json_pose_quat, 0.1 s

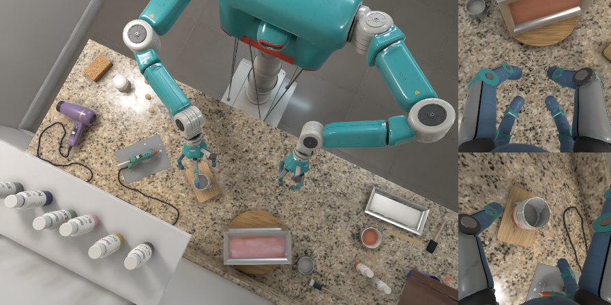R 620 -39 163, 53 31 -79, 51 -86 1, 99, tips 0 -56 123, 96 0 109, 0 56 123, -96 0 108. L 528 268 181, 64 9 -76, 63 -63 46, 46, tips 0 29 123, 29 0 123, 0 -30 123, -29 0 123. Camera 624 88 1173, -10 -5 -99, -44 90 0
{"right": {"position": [0.620, -0.039, 0.163], "rotation": [0.083, -0.912, -0.250, -0.315], "gripper": 0.099, "thumb": [0.000, -0.056, 0.123], "index": [0.096, 0.000, 0.109], "middle": [0.000, 0.056, 0.123], "ring": [-0.096, 0.000, 0.108]}, "left": {"position": [0.528, 0.268, 0.181], "rotation": [0.109, 0.842, 0.417, 0.325], "gripper": 0.046, "thumb": [0.000, 0.029, 0.123], "index": [0.029, 0.000, 0.123], "middle": [0.000, -0.030, 0.123], "ring": [-0.029, 0.000, 0.123]}}

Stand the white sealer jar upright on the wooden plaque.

{"right": {"position": [0.609, -0.046, 0.186], "rotation": [0.084, -0.913, -0.250, -0.313], "gripper": 0.100, "thumb": [0.000, -0.057, 0.123], "middle": [0.000, 0.057, 0.123], "ring": [-0.095, 0.000, 0.109]}, "left": {"position": [0.528, 0.269, 0.181], "index": [0.030, 0.000, 0.123], "ring": [-0.030, 0.000, 0.123]}}
